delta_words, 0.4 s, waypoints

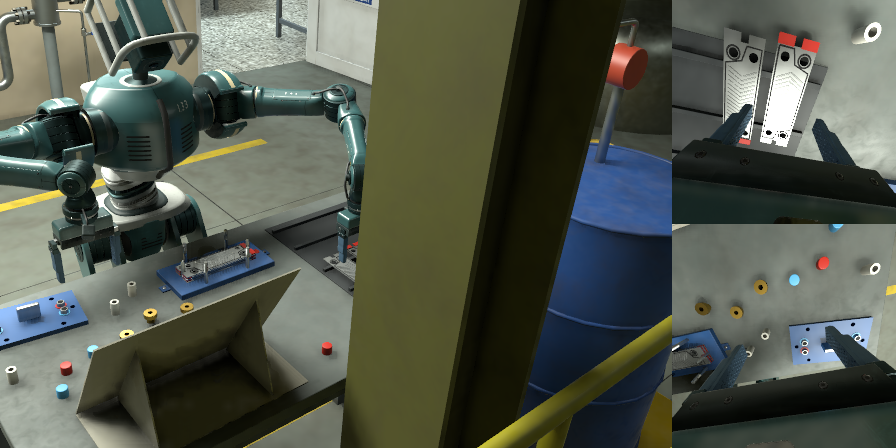R -471 871 1270, 1 100 0, -77 0 -63, 110. L 110 963 1531, 0 100 1, -77 1 -63, 85. Base. Camera 1041, 3 50 87, 100 -6 0

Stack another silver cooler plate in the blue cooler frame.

R right 0 L right 2 down 58 near 1 tipnear 1 close 18 B500500500
